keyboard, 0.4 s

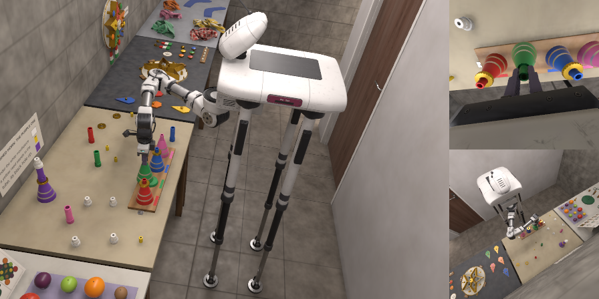R -223 1150 1259, 0 100 0, -1 0 100, 17. Base. Camera 1301, 8 63 77, 99 -12 0

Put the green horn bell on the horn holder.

> d23 f10 x10
